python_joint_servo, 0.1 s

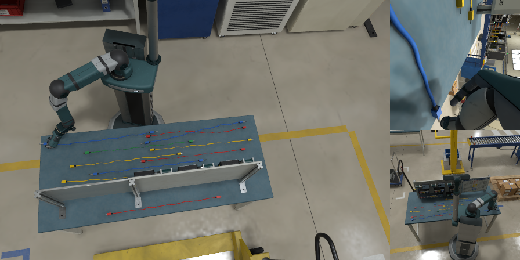R joints 45 82 93 -52 -66, 452 -434 923, -2 -76 -65, 100 3 -7, 13, tips 15 27 124, 15 66 126, 6 43 73. Torso joints 936. Base. Camera 969 397 2802, -38 5 -92, -13 98 11
arm.servo_j([0.793, 1.436, 1.628, -0.902, -1.155])
arm.gripper.move(0.013)
arm.move_thumb(0.015, 0.027, 0.124)
arm.move_index(0.015, 0.066, 0.126)
arm.move_middle(0.006, 0.043, 0.073)
torso.move(0.936)
base.move(0.000, 0.000, 0.000)

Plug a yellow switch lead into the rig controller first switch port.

arm.servo_j([0.735, 1.368, 1.766, -0.941, -1.106])
arm.gripper.move(0.010)
arm.move_thumb(0.015, 0.030, 0.124)
arm.move_index(0.015, 0.065, 0.126)
arm.move_middle(0.006, 0.044, 0.074)
